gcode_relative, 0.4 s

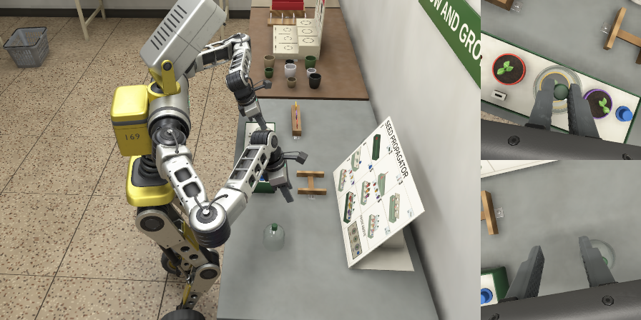R 386 -281 173, 37 -5 -93, -14 -99 0, 42. L 366 68 173, 44 0 -90, -1 -100 0, 17. Base. Camera 151 -1131 1065, 8 75 -66, 99 -12 -2

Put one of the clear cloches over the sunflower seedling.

T2 G91 G1 X0.3 Y-0.1 Z-26.8 A0.0 B0.0 C0.0 S12.9
